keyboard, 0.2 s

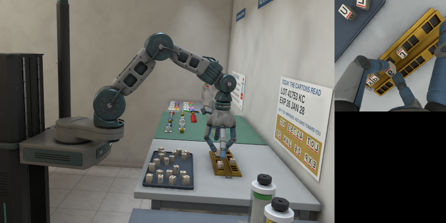R 224 368 1153, 0 100 0, 100 0 -5, 17, tips 0 -18 157, 117 0 144, 0 18 158, -117 0 144. Base. Camera 437, 1 19 98, 100 -5 0

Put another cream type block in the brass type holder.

> d1 f11 x15
